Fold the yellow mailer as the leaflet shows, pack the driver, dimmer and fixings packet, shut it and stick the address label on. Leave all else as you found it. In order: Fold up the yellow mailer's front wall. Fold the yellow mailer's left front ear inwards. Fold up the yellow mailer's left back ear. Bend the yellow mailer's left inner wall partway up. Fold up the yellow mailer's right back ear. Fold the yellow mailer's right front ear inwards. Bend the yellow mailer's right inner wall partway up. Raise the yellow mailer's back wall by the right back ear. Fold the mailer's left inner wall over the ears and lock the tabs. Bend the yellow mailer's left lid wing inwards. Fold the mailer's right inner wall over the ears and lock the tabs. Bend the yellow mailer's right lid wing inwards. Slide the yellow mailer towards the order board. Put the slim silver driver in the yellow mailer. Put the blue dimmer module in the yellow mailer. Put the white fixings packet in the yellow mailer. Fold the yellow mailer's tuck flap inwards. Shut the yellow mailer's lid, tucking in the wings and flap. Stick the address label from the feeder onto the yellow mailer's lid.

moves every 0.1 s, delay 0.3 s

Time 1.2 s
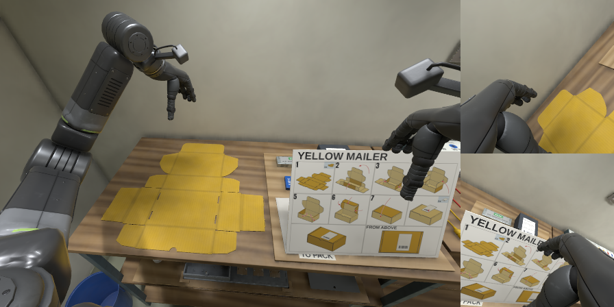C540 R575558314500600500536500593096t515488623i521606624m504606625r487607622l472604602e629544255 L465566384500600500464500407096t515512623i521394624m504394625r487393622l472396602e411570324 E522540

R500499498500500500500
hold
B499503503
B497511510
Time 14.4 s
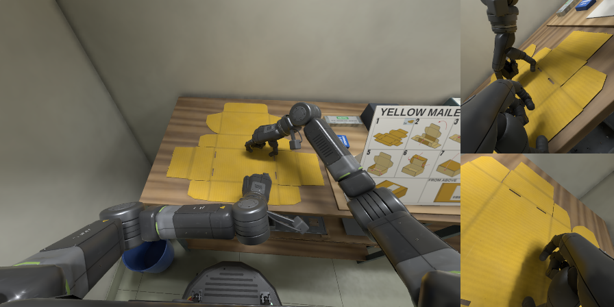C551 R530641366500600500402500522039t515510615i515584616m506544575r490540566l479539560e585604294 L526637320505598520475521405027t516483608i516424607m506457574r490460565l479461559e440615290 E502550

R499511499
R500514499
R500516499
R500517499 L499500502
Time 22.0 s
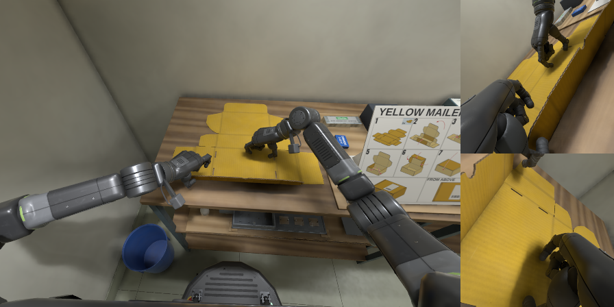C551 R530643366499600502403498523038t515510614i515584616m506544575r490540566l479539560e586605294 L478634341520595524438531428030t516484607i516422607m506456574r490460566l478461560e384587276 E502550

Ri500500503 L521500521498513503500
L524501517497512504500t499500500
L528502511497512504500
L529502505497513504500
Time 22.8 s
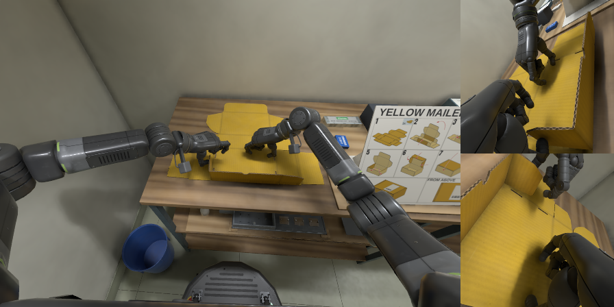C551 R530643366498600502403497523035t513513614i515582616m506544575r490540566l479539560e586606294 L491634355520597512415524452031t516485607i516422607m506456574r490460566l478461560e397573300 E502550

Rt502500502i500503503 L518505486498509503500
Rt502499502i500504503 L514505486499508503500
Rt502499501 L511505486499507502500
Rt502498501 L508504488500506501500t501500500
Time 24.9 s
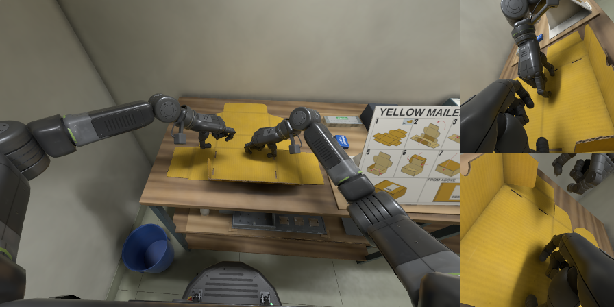C551 R530643366497600502402497522036t513513613i515583616m506544575r490540566l479539560e586606294 L492622361516599505406517470030t516484607i516422607m506456574r490460566l478461560e402567306 E502550

L478526534501495499500
Ri499512503 L481535530501497499500
L488533520500498500500
Rt503497501 L495519510
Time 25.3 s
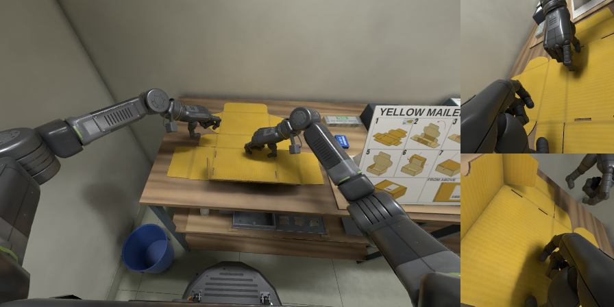C551 R530643366497600503402497522037t513511613i515583616m506544575r490540566l479539560e586606294 L479628380518598508412520458030t516484607i516422607m506456574r490460566l478461560e404572307 E502550

Ri499513503 L499505504
hold
hold
L501506502
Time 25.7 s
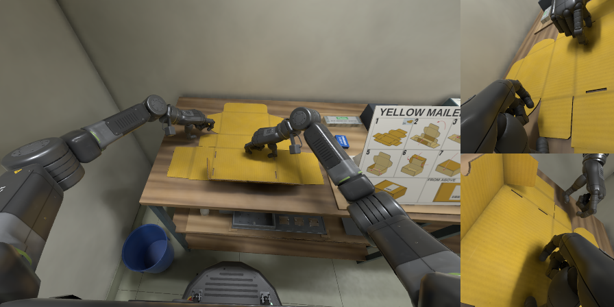C551 R530643366497600502402496522038t514510612i515583616m506544575r490540566l479539560e586606293 L474639388519598509413521455030t516484607i516422607m506456574r490460566l478461560e411579308 E502550

Ri499513502 L501511502
Ri499514502 L502515501
L503513501
Rt503497501 L505508502
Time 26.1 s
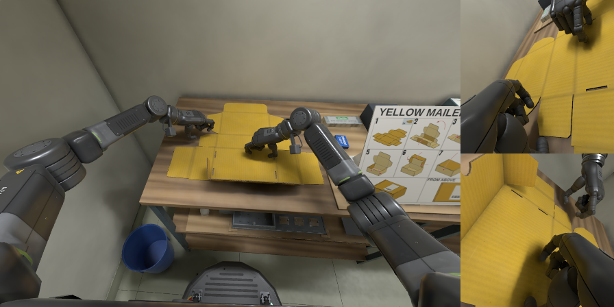C551 R530643366497600503402496522039t514510612i515583616m506544575r490540566l479539560e586606294 L474640388518598510413521455030t516484607i516422607m506456574r490460566l478461560e411579308 E502550

L507503502
L509502501
L508502501
L508501501
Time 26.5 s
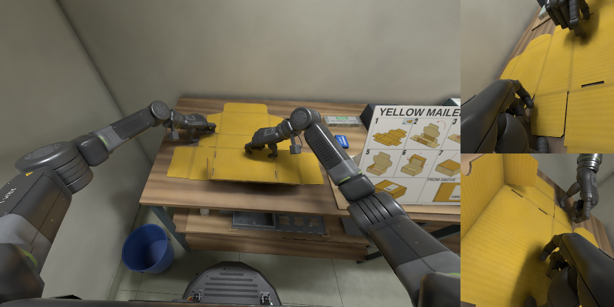C551 R530643366497600503402496522039t514510612i515584616m506544575r490540566l479539560e586606293 L475644388518598510413521455030t516484607i516422607m506456574r490460566l478461560e414582308 E502550

L507499501
L506495501
L507491501t502498499
L508485501t503497498e496490503
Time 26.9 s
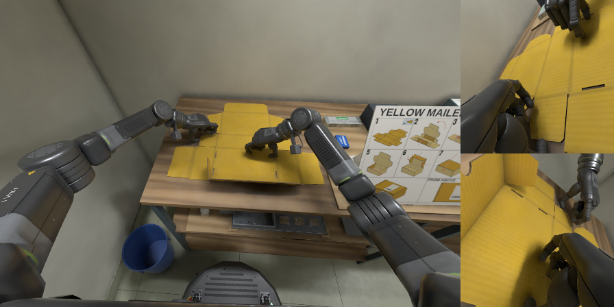C551 R530643366497600503402496522039t514509612i515584616m506544575r490540566l479539560e586606294 L477644388518598510413520455032t515486608i516422607m506456574r490460566l478461560e415582309 E502550

L511482501e497488504
L515481500t503496498e498488504
L518481500t503496498
L522484500
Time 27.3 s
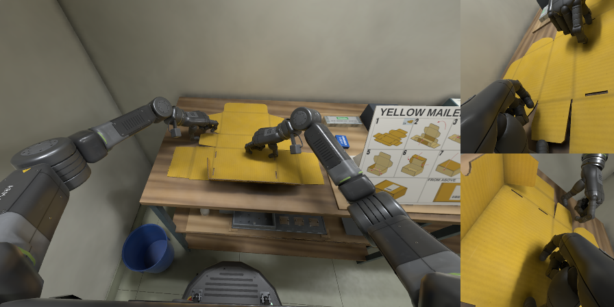C551 R530643366497600503402496522039t514509612i515584616m506544575r490540566l479539560e586606293 L477641388518598510413520455032t514487608i516422607m506456574r490460566l478461560e414580309 E502550

L524487500t503496498
L527491499
L528496499
L528500500t501501500
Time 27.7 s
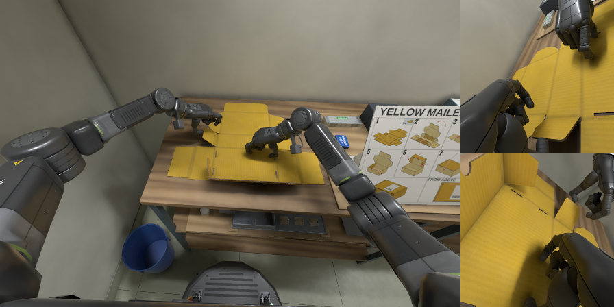C551 R530643366497600503402496522039t514509612i515584616m506544575r490540566l479539560e586606294 L481632388518598510413520455031t516485607i516422607m506456574r490460566l478461560e413575311 E502550

L526503500
L525507500t500503501
L523510500t499504501e515501505
L521514500t498505501e515504503
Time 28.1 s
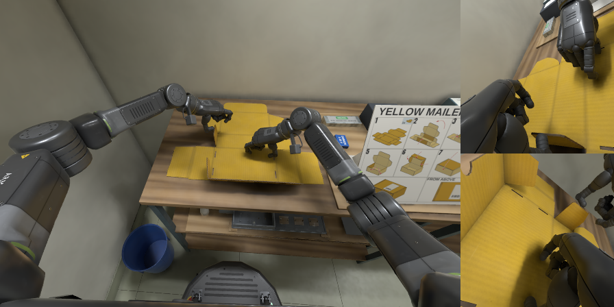C551 R530643366497600503402496522039t514510612i515585616m506544575r490540566l479539560e585606294 L492627388518598509413520455026t518481606i516422607m506456574r490460566l478461560e416572313 E502550

Ri499512503 L519515500e515506503
L516519500e515510501
L513520501t499501500e514511500
L511519501t499501500e513511500
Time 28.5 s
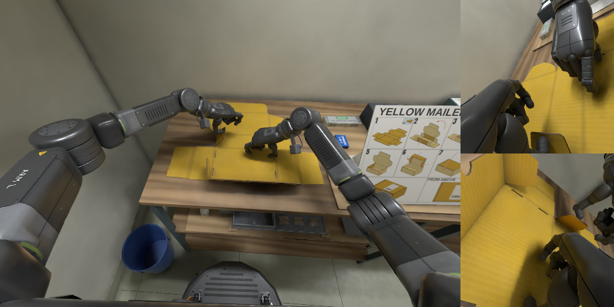C551 R530643366497600502402496522039t514510612i515585616m506544575r490540566l479539560e585606293 L501631387518598509413520455030t517484607i516422607m506456574r490460566l478461560e423573315 E502550

L509516501e511509499
L506511501e507506499
Le503502500
hold
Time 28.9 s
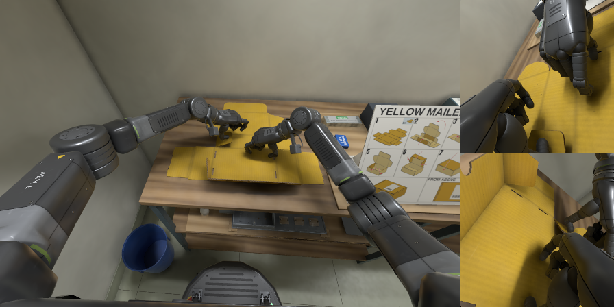C551 R530643366496600503402496522039t514510612i515584616m506544575r490540566l479539560e585606293 L507638387518598509413520455031t515486607i516422607m506456574r490460566l478461560e428577316 E502550

Lt501500499
Ri498512503 Lt501499499
hold
hold
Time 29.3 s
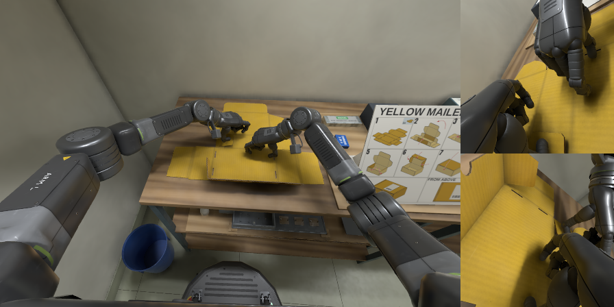C551 R530643366496600503402496522039t514510612i515584616m506544575r490540566l479539560e585606293 L508640387518598509413521455031t515486607i516422607m506456574r490460566l478461560e430578316 E502550

L498501501
Rt503497501
Lt500501500
hold
